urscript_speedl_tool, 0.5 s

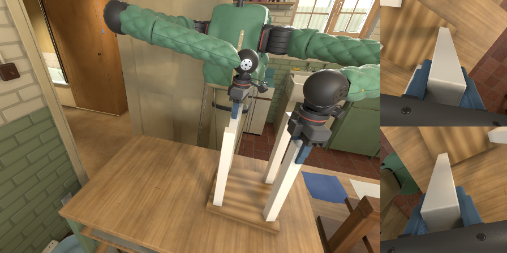R 202 354 678, 0 100 0, -50 0 -86, 36. L 326 354 423, 0 100 0, 1 0 -100, 36. Camera 700, 2 53 85, 100 -3 0

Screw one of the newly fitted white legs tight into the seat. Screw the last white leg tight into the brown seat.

speedl(in_tool([0.001, 0.000, 0.000, 0.00, 0.00, 2.03]), a=5) # right
rq_move(255) # right
speedl(in_tool([-0.001, 0.000, 0.000, 0.00, 0.01, 2.04]), a=5) # left
rq_move(255) # left
